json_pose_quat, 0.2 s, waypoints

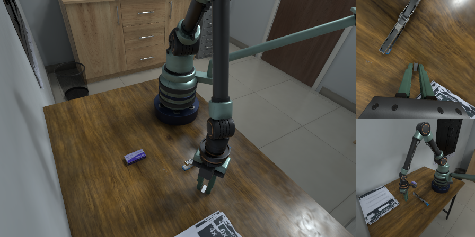R 314 163 12, 0 0 -100, 23 97 0, 16. Camera 654 137 552, -73 -14 -66, -24 97 6
{"arm": {"position": [0.314, 0.163, 0.012], "rotation": [0.000, 0.114, 0.993, 0.000], "gripper": 0.016}}

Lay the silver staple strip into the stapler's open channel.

{"arm": {"position": [0.314, 0.163, 0.013], "rotation": [0.001, 0.113, 0.994, 0.001]}}
